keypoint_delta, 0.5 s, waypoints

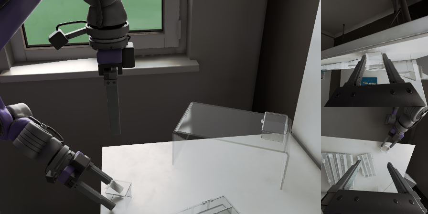R -87 325 549, 0 100 0, -13 0 99, 80. L -118 607 629, 80 57 -19, 24 0 97, 48. Camera 625, 0 49 87, 100 1 0

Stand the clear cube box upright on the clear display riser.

R500500500 L512438510499499492500499502
